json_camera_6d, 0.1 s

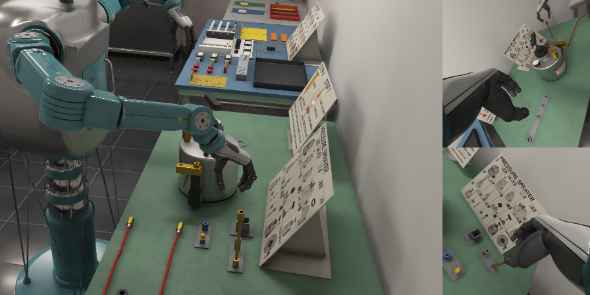R 28 96 1156, -6 87 48, 98 -3 19, 35, tips 15 21 125, 24 71 126, 6 71 126. L -144 -365 1659, -6 88 48, -81 -32 48, 39, tips 15 -20 124, 23 -74 126, 6 -74 125. Base. Camera 868, 6 -88 -48
{"right": {"position": [0.028, 0.096, 1.156], "rotation": [-0.179, -0.484, 0.856, 0.982, -0.031, 0.188], "gripper": 0.035, "thumb": [0.015, 0.021, 0.125], "index": [0.024, 0.071, 0.126], "middle": [0.006, 0.071, 0.126]}, "left": {"position": [-0.144, -0.365, 1.659], "rotation": [-0.580, 0.357, -0.732, -0.812, -0.325, 0.484], "gripper": 0.039, "thumb": [0.015, -0.020, 0.124], "index": [0.023, -0.074, 0.126], "middle": [0.006, -0.074, 0.125]}, "base": [0.000, 0.000, 0.000]}

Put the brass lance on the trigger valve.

{"right": {"position": [0.048, 0.112, 1.122], "rotation": [-0.235, -0.483, 0.844, 0.970, -0.058, 0.237], "gripper": 0.024, "thumb": [0.016, 0.026, 0.123], "index": [0.024, 0.068, 0.124], "middle": [0.006, 0.068, 0.124]}, "left": {"position": [-0.144, -0.366, 1.659], "rotation": [-0.580, 0.357, -0.732, -0.812, -0.325, 0.484], "gripper": 0.040, "thumb": [0.015, -0.020, 0.124], "index": [0.023, -0.074, 0.125], "middle": [0.006, -0.074, 0.125]}, "base": [0.000, 0.000, 0.000]}
